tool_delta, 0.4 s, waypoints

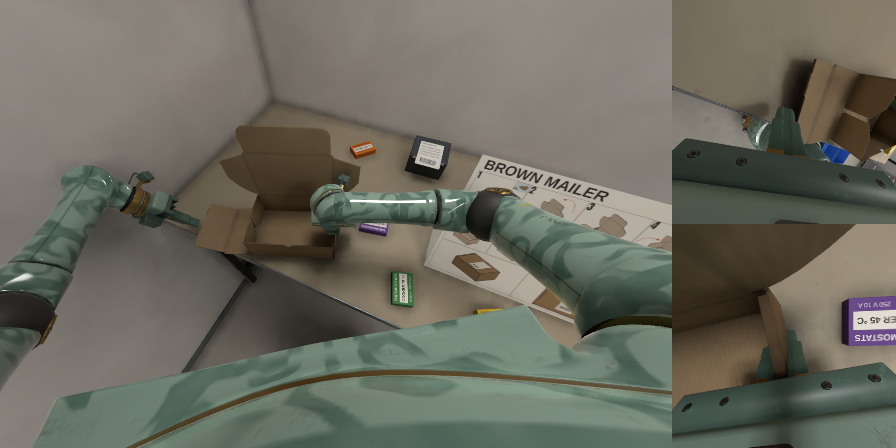R -2 559 348, 3 91 40, 100 0 -6, 9. L -407 544 337, 50 86 11, 86 -50 -4, 0. Base. Camera 1360, 0 85 52, 100 0 0

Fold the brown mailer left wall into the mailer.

R498499504499501499497 L499515520501500500500 B500500500
